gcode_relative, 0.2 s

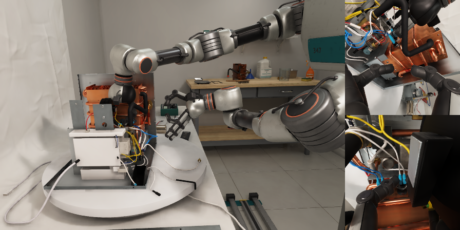R 775 -193 243, 16 -18 -97, 99 -3 17, 8, tips 0 -14 144, 23 78 145, 0 12 146, -23 78 145. L 613 -193 279, 94 -28 -20, 0 -59 81, 27, tips 0 23 129, 23 -102 130, 0 -22 131, -23 -102 129. Base. Camera 662 614 475, -9 -96 -26, -99 10 -3

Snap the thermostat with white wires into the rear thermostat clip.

T1 G91 G1 X-0.3 Y0.5 Z2.5 A0.2 B0.4 C-0.1 S0.0
T2 G91 G1 X0.0 Y0.0 Z0.0 A0.0 B0.0 C0.0 S27.0
